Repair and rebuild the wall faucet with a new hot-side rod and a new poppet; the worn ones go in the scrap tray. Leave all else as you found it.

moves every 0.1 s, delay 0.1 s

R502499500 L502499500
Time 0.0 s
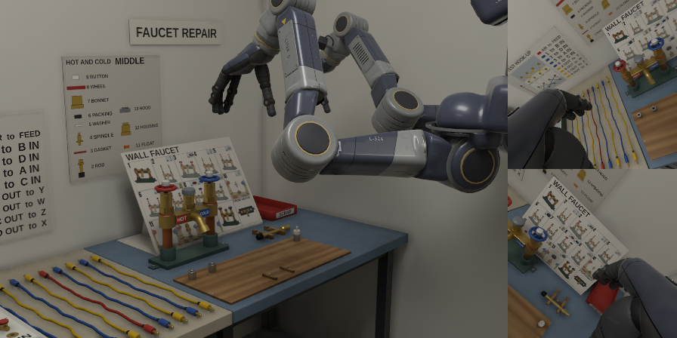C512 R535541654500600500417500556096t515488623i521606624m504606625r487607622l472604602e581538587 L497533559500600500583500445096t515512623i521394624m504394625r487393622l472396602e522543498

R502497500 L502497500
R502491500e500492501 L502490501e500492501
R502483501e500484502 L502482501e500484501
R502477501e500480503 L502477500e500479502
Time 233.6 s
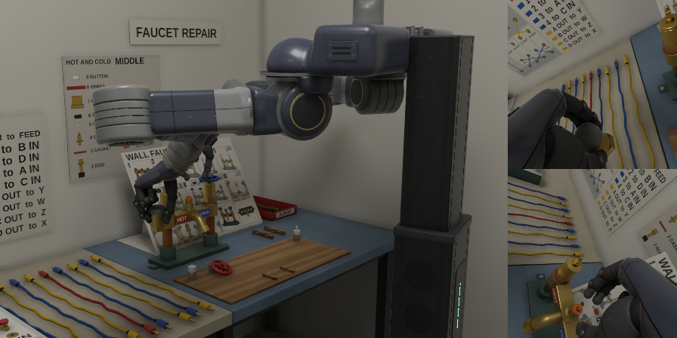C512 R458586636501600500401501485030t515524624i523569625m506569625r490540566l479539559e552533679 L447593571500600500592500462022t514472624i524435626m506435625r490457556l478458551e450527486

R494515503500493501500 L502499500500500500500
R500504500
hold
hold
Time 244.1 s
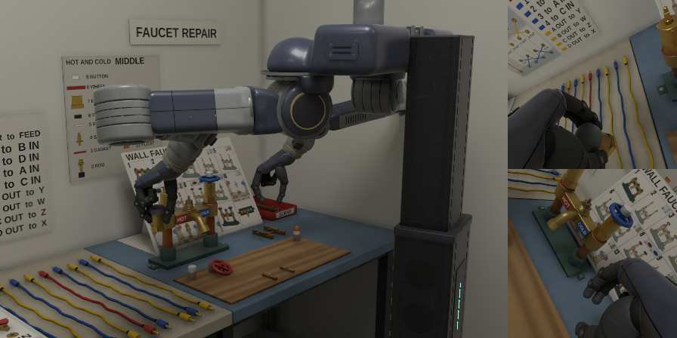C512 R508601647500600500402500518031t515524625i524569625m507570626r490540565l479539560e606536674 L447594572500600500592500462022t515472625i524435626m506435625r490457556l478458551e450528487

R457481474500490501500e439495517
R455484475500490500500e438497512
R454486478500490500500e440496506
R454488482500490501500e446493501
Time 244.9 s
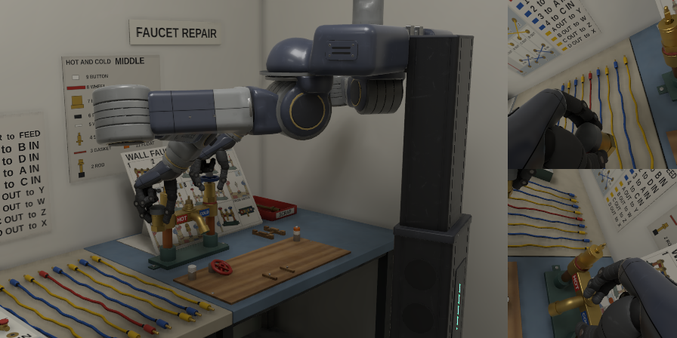C512 R469589631501600500401501488031t515524625i524569625m507570626r490540566l479539560e559532681 L447594572500600500592500462022t515472625i524435626m506435625r490457556l478458551e450527487

R474512513500494501500e483508495
R491518506e493511497
R500523502e498513498
R502523501
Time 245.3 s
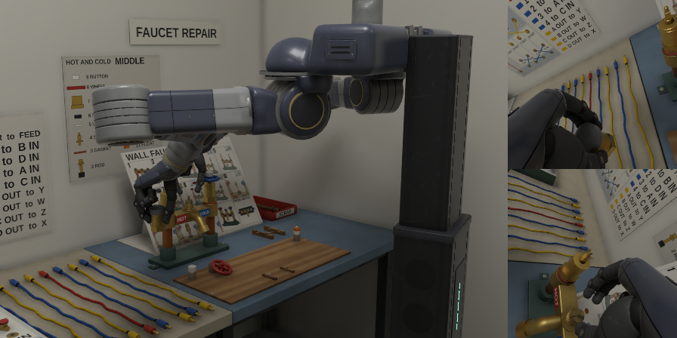C512 R456594636500600500402500479031t515524625i524569625m507570626r490540566l479539560e551535679 L447594572500600500592500462022t515472625i524435626m506435625r490457556l478458551e450527487

R502514500
hold
hold
hold
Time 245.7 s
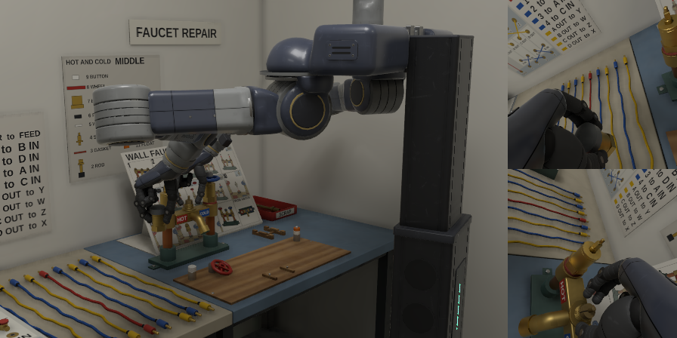C512 R456600637500600500402500479031t515524625i524569625m507570626r490540566l479539560e551538678 L447594572500600500592500462022t515472625i524435626m506435625r490457556l478458551e450527487

hold
hold
Lt500487497
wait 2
R502499500500499500500t500506499i499496500m500494499
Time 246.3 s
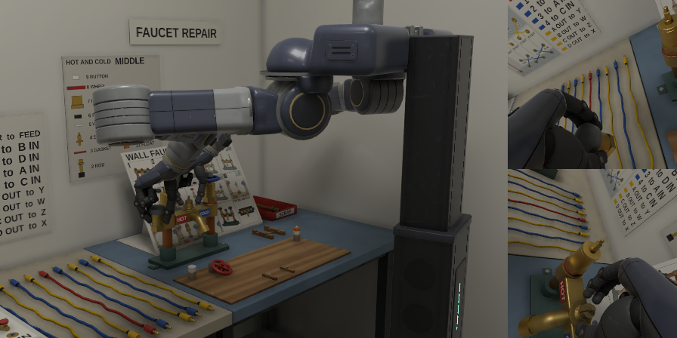C512 R456600637500600500402500479031t515524625i524569625m507570626r490540566l479539560e551538678 L447594572500600500592500462022t514472625i524435626m506435626r490457556l478458551e450527487

hold
R501500500500501500500t500505500i500496500m500494500
R501500499500502500500t500503500i500496500m500495500
R501500499500500500500t499503500i500496500m500495500
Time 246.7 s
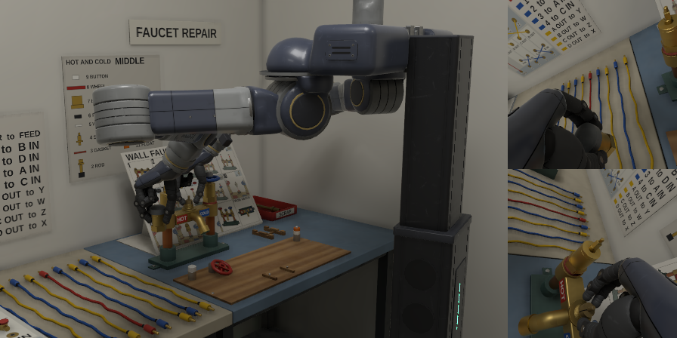C512 R456601637500600500402500479020t516529624i524565625m507563625r490540566l479539560e551538678 L447594572500600500592500462022t514472625i524435626m506435626r490457556l478458551e450527487

R501499499500498500500t499504500i500496500m500495500
R502499499500500500500i500496500m499500500
Rt500499500i500495500m500500499
R502500500t500501500i500499500m500498499
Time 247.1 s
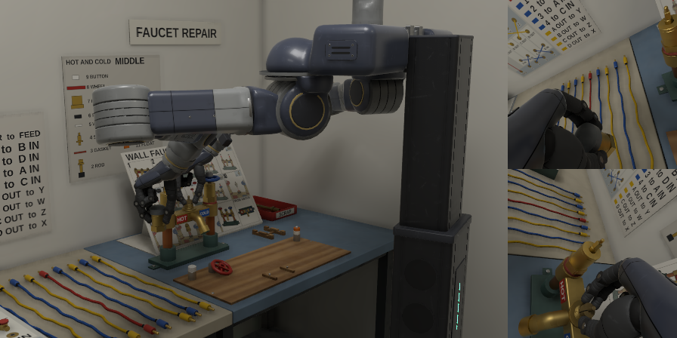C512 R456600637500600500402500479014t515532625i524560626m506561626r490540566l479539560e551538678 L447594572500600500592500462022t514472625i524435626m506435626r490457556l478458551e450527487

R501500500500499500500t501505498i500499499m500495498l500500499
Rt501507498i499498498m500494498r500500497l500500497
R501499499500500500500i499497499l501500497
R502497499r500500497
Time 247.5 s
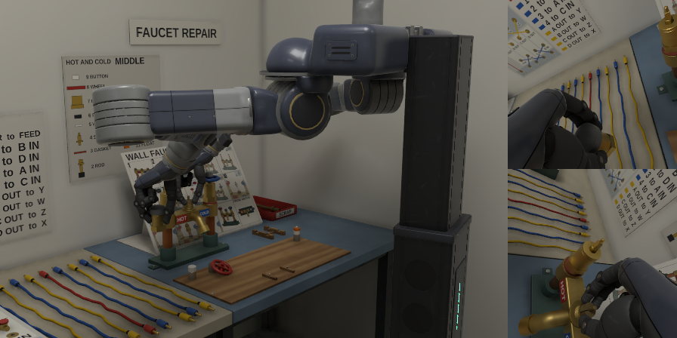C512 R456600637500600500402500478013t515533624i524560625m507561626r490540564l479539558e551538678 L447594572500600500592500462022t514472625i524435626m506435626r490457556l478458551e450527487

R502494499r500500497l501501498
Rm499494498l500500498
Rt500506499r500500497l500500498
R501499500r500501498l500500498
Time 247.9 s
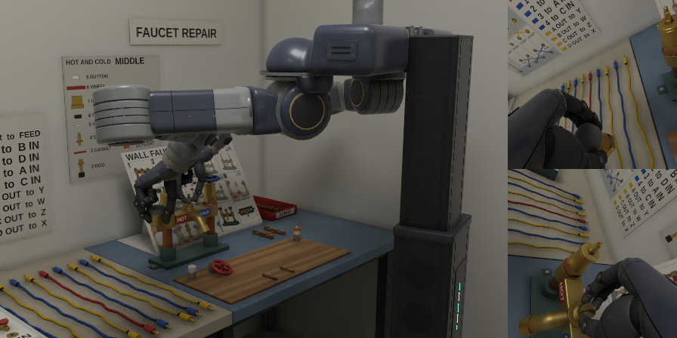C512 R456599637500600500402500479012t515532624i523559625m506560625r491540560l479539555e551538678 L447594572500600500592500462022t514472625i524435626m506435626r490457556l478458551e450527487

Rt500507498l500501498
R501497500r499501498
R502487499t500508498i500497499l500501498 Lt502487497
R505478498r500501498
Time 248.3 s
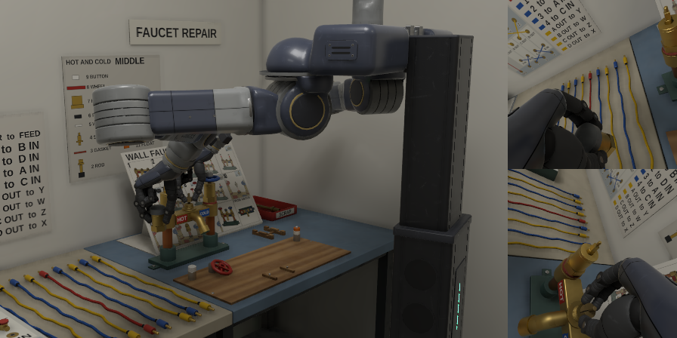C512 R456597637500600500402500479012t515533624i524559625m506560626r490541558l479540553e552537678 L447594572500600500592500462022t514472625i524435626m506435626r490457556l478458551e450527487

R517480493500503500500l500501499e509485504
R530487487500505500500i499497499m500495498r500501499l500501499
R540495487500506500500r499501499
R545500491500507500500
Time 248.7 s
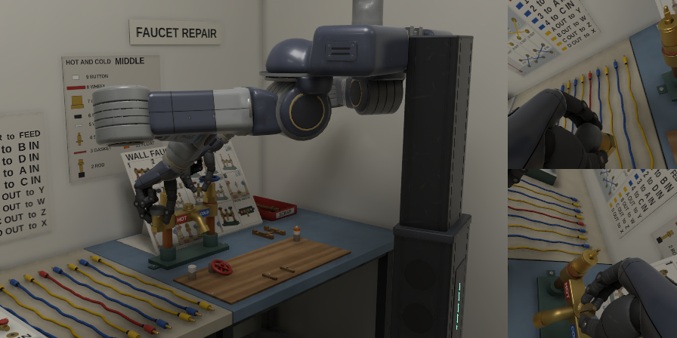C512 R465591633500600500401500483012t515533624i524559625m506560626r490542557l478541551e556532680 L447594572500600500592500462022t515472625i524435626m506435625r490457556l478458551e450528487

R545505504500508500500e539500504
R541507518500508500500
R539508529500508499500
R538510535500508499500e552500494
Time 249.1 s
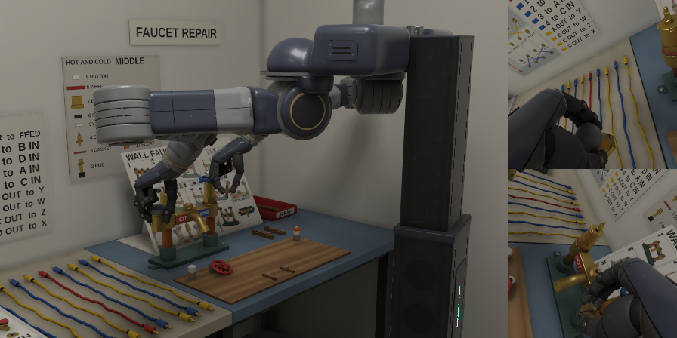C512 R484593637499600500400499495012t515533624i523559625m506560626r490542556l478542551e573533682 L447593572500600500592500462022t515472625i524435626m506435625r490457556l478458551e450527487

R538510537500508500500e554495490
R538510537500507500500
R538510537500507499500
R538509537500508499500
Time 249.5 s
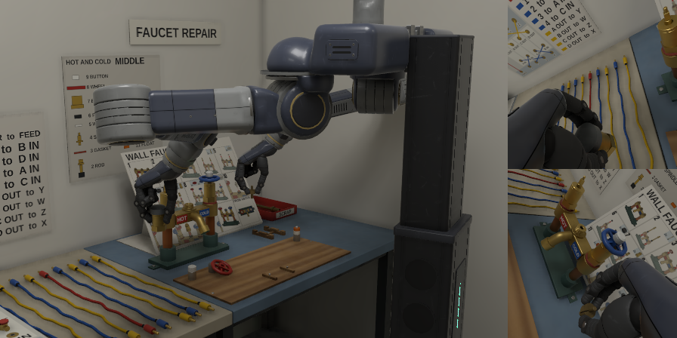C512 R502598656500600500400500508012t515533624i523559625m506560626r490542556l478542551e602531676 L447593572500600500592500462022t515472625i524435626m506435625r490457556l478458551e450527487

R538509537500508499500t499508498r500501499
R537510538500508500500e535491479
R536510538500508500500e528490481
R533510538501508499500e522494484
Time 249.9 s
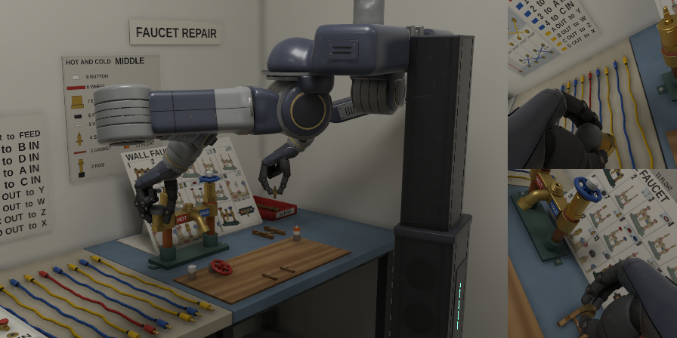C512 R518603673500600499402500521012t514533624i523559625m506560626r490543556l478542551e618528666 L447594572500600500592500462022t515472625i524435626m506435625r490457556l478458551e450528487

R524510539501507500500e513500490
R516512540500507500500e504505497
R505512542500508500500
R496513543500508500500
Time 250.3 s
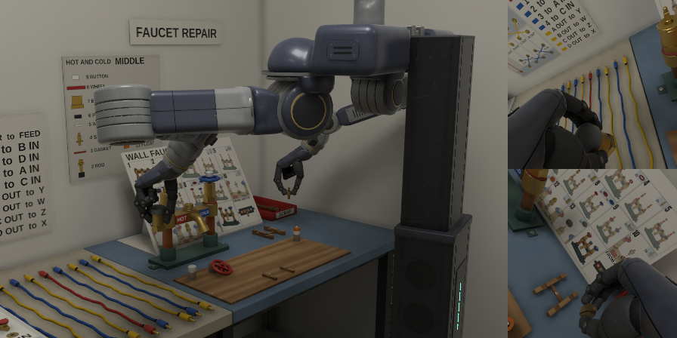C512 R525607688500600500405500530012t514533624i523559625m506560626r490543556l478542551e622529664 L447593572500600500592500462022t515472625i524435626m506435625r490457556l478458551e450527487

R487513544500508500500
R481514545501508500500e470513520
R479514545501508500500e466513520
R479514544501508500500e466515517
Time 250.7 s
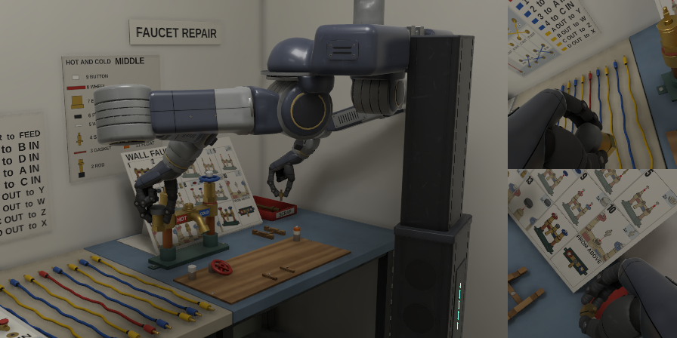C512 R518614708500600499409500541012t514533624i523559625m506560626r490543556l478542551e612535670 L447594572500600500592500462022t515472625i524435626m506435625r490457556l478458551e450528487

R480515540501507500500e466516514
R482517536501507500500e465517512
R484518532501506500500e466518509
R486517528501505500500e469516506
